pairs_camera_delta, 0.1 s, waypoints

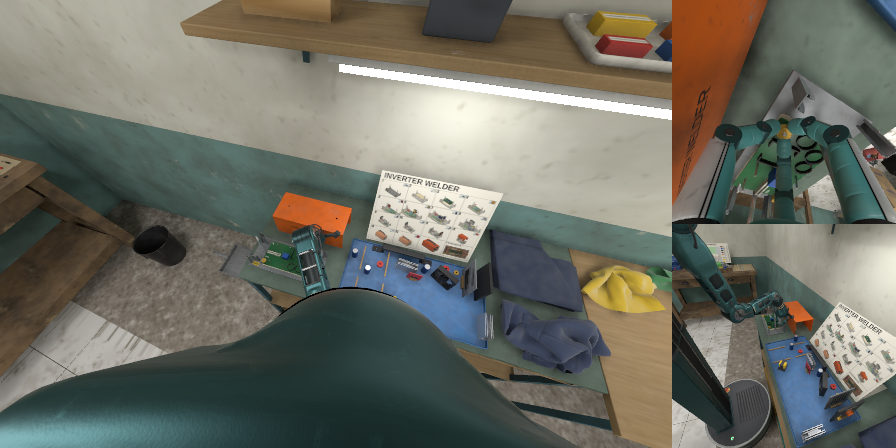R -98 117 898, -11 56 82, -28 77 -57, 13, tips 0 -14 151, 12 7 152, -15 9 152. Base. Camera 858, 0 -54 -84

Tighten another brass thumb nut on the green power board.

position x=-1 y=-1 z=-1 rotation rx=+1.0 ry=+1.5 rz=+1.4 grip=-13 thumb thumb_x=+0 thumb_y=-2 thumb_z=+0 index index_x=+0 index_y=+0 index_z=-1 middle middle_x=+2 middle_y=-1 middle_z=-2 | base forward=+0 left=+0 turn_left=+0.1
